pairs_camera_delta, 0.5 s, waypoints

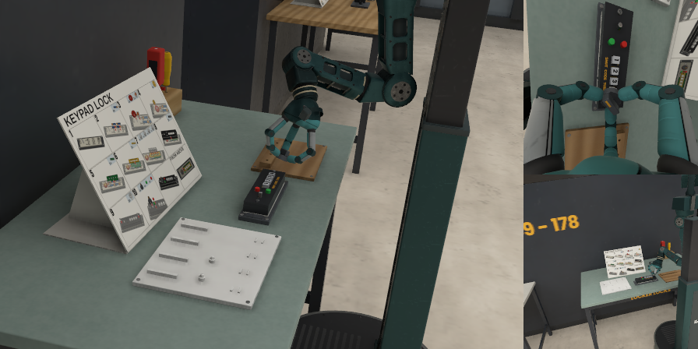R 48 -37 1714, -42 90 6, -79 -40 46, 25, tips 0 -21 136, 18 10 135, -18 10 136. Base. Camera 744, 9 -91 -40

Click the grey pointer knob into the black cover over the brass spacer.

position x=-10 y=+11 z=-23 rotation rx=+10.0 ry=-38.1 rz=+5.6 grip=-15 thumb thumb_x=+0 thumb_y=+2 thumb_z=-1 index index_x=-6 index_y=-4 index_z=-3 middle middle_x=+5 middle_y=-3 middle_z=-3 | base forward=-1 left=+0 turn_left=+0.0
